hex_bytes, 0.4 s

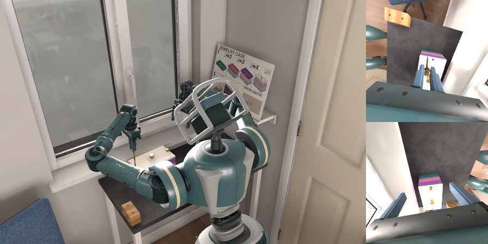R -37 976 1597, -19 96 -19, 69 0 -73, 110. L -273 973 1358, -1 100 -1, -56 0 83, 15. Base. Camera 1240, -1 52 85, 100 2 0

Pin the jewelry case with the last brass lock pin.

80080080080080080000273D957886800800800FFF800800800
